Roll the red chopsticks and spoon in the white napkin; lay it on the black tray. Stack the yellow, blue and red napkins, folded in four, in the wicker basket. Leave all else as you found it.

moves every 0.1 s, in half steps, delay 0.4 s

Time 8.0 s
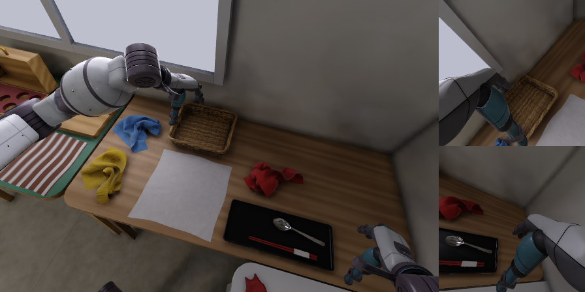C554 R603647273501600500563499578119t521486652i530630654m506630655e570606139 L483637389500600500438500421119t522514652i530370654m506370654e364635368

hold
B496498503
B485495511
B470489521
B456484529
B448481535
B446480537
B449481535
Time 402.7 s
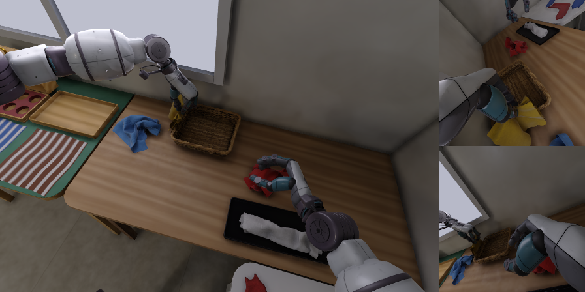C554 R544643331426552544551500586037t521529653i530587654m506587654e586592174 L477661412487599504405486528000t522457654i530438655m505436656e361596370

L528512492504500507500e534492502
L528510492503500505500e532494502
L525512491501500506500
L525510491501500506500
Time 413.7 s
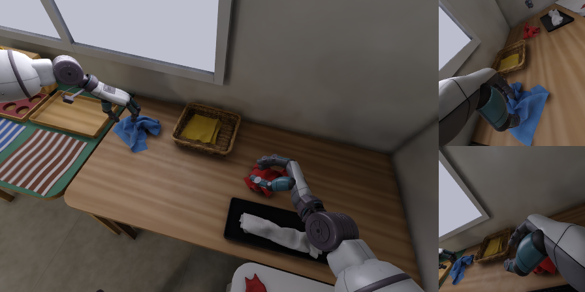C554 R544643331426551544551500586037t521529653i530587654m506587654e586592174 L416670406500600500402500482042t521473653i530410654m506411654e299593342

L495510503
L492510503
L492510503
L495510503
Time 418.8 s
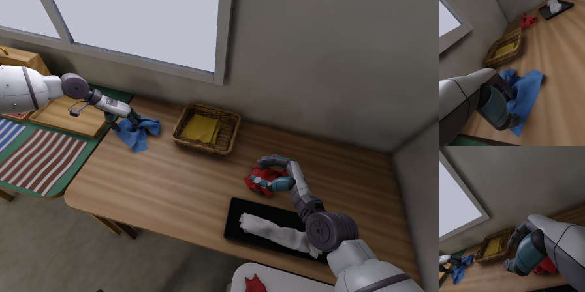C554 R544643331426551544551500586037t521529653i530587654m506587654e586592174 L411688408500600500402500482042t521473653i530411654m506411654e300599343

hold
Lm500499501
hold
Lt500498500i500503500m500501500
Lt500495500i500506500m500505500
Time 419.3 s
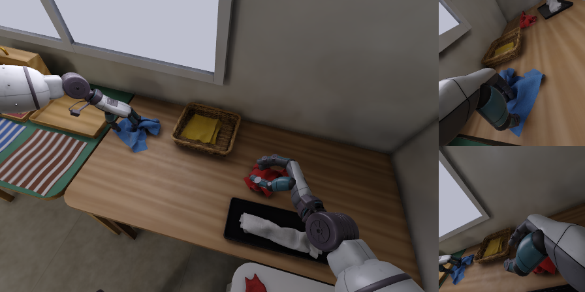C554 R544643331426551544551500586037t521529653i530587654m506587654e586592174 L411688408499600500402498482042t521473653i530411655m506411654e301599343

Lt500495500
Lt500495500i500507500m500505500
Lt500495500i500507500m500505500
Li500508499m500505500
Lt500496500i500508499m500505500
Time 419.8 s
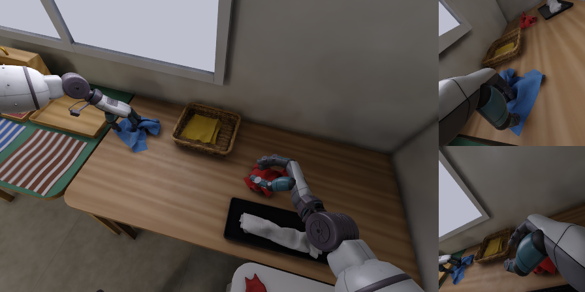C554 R544643331426551544551500586037t521529653i530587654m506587654e586592174 L411688408499600500402499482037t522471653i529413655m506413655e301599343

Lt500496500i500508499m500505500
Lt500495500m500505500
Lt500495500i500505500m500505500
Lt500494500i500504500m500505500
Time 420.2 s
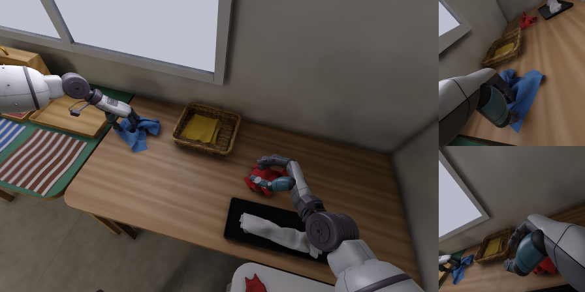C554 R544643331426551544551500586037t521529653i530587654m506587654e586592174 L411688408499600499402499482025t522466653i529420655m506420655e301599343

Lt500494500i500505500m500505500
Lt500494500i500505500m500505500
Lt500493499i500505500m500505500
Lt500493499i500505500m500505500
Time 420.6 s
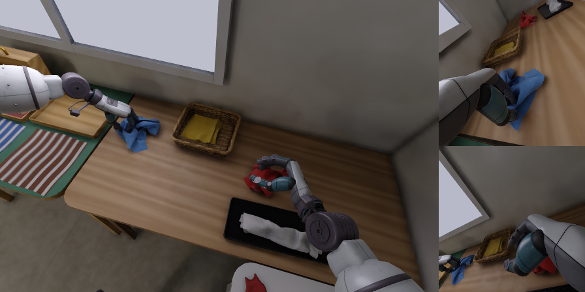C554 R543643331426551544551500586037t521529653i530587654m506587654e586592174 L411688408498600499402498482015t522461654i529427655m506426655e301599343

Lt500493500i500506500m500505500
L500504500t500495500i500506500m500505500
Lt500499500m500506500
Lt500493498i500506498m500503499
